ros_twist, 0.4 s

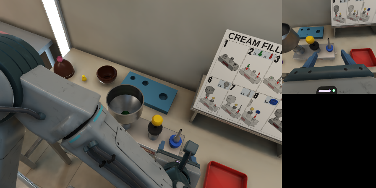R 462 -260 213, 73 14 -66, 18 -98 -1, 79. Camera 219 -242 765, 53 26 -81, 51 -86 6

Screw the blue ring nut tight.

finished: true
